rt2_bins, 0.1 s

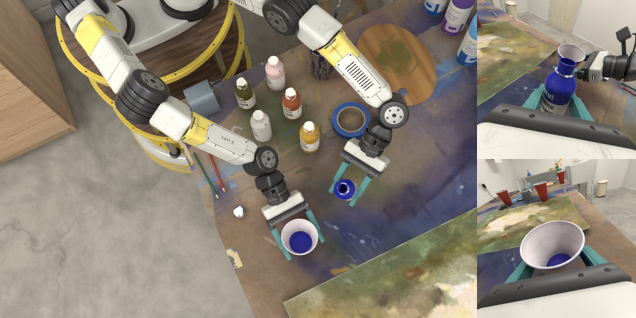R 893 121 58, 87 4 -48, 5 -100 0, 89. L 824 273 112, 38 -68 -63, -88 -48 -1, 53. Camera 1140 37 1517, -36 2 -93, 40 91 -14

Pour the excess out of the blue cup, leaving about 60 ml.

0 128 128 128 128 128 128 56 128 128 128 128 128 128 143
